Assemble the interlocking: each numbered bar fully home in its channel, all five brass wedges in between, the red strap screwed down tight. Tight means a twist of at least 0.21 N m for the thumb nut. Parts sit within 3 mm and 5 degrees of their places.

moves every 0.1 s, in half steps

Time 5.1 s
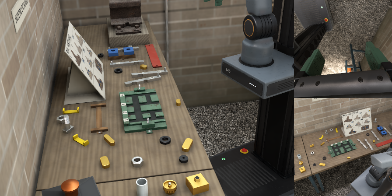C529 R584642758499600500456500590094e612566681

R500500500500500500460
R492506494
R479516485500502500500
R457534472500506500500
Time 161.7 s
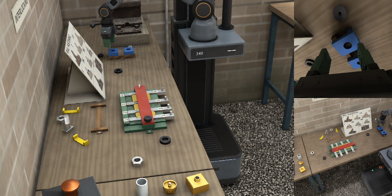C529 R440696765500600500528500596062e507595753

B479500497
B488499499
hold
hold
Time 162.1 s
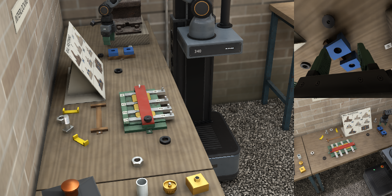C529 R440696772500600500528500596062e506595759

hold
hold
R484508498500500500484 B500500500
R467516492
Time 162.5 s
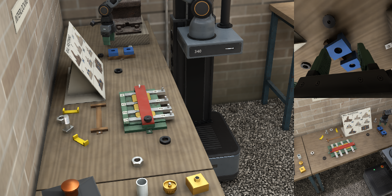C529 R439696772500600500528500596062e506596759

R443530488
R430538487
R444552490
R469560493
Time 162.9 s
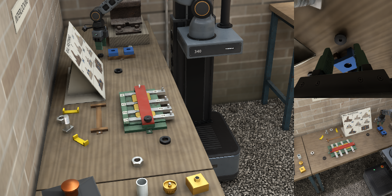C529 R426704769501600500528500596046e498610758

R488554498
R496542500
R500534500
R502526499
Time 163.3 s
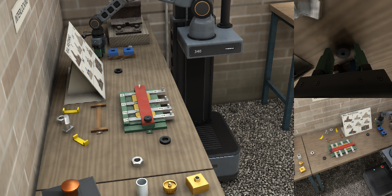C529 R425714769500600500528500596046e495618758

R500514500
R500506500
hold
R500500500500500500460
R500500500500500500460
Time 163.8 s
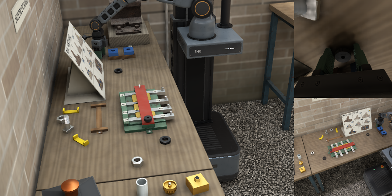C529 R425716769500600500528500596046e495619758

R500500500500500500460
hold
R500500500500500500460
R500500500500500500466
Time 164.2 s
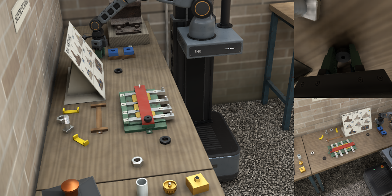C529 R425716769500600500528500596029e495619758

hold
hold
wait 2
R500480500
R502456499
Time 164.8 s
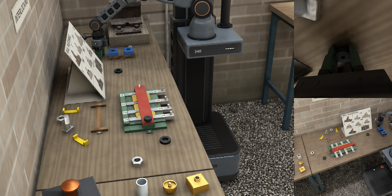C529 R425715769500600500528500596029e495618758

R503422497500496500500
R510404487500488500500
R529420454500462500500
R551454419499432498500
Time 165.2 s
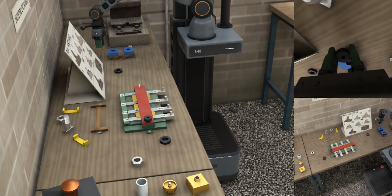C529 R426699767499600500522500598029e500605756

R562482399499414498500
R562494399499410498500
R561500400500408500500
R559500396500408500500
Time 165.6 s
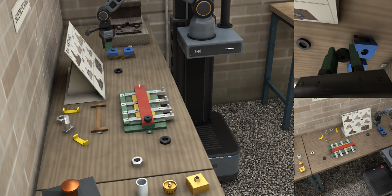C529 R441695744500600500454500589029e507593745

R554500400499410498500
R551500402499408498500
R548500405499408498500
R545500404500408500500
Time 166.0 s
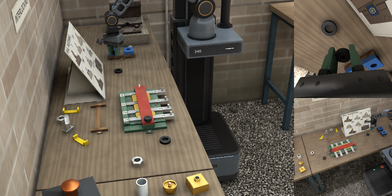C529 R452695723500600500409500541029e512587735

R540500408500410500500
R537500410499408498500
R533500411499408498500
R532500409497408499500
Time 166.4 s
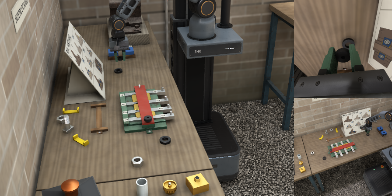C529 R460696704500600501403500476029e516586726

R533500411498410501500
R533500411500408500500
R533500411500410500500
R535500410499410498500
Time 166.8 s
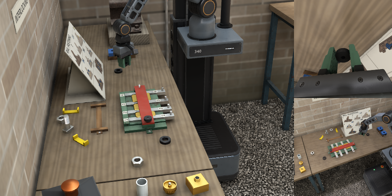C529 R466696688500600501431500427029e520587717

R538498409499408498500
R538500409500408500500
R540506408500408500500
R539512411499410498500
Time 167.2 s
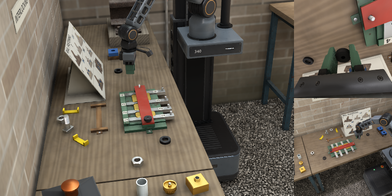C529 R475696666500600501499501400029e523590707

R536514418499420498500
R530518431497432499500
R522514452498452501500
R513510469498468501500
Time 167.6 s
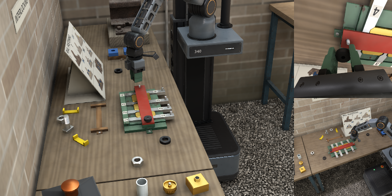C529 R482699652500600500547500412029e526594699

R507504486500484500500
hold
hold
R507504501499498498500
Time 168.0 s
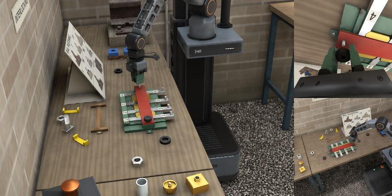C529 R483700650500600500553500415029e526595698

R514510503499494498500
R512512502
R504512500
R501510502
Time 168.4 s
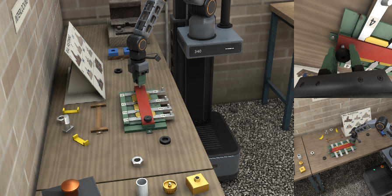C529 R484702650501600500555500417029e526596698

R503508503
R506506504
R505506502
R500508500
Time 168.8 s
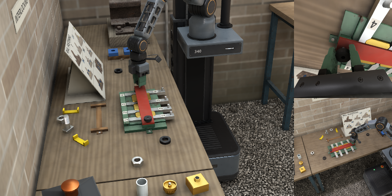C529 R485703651500600500555499417029e526596698

R500512500
R500514500
R499510498
hold
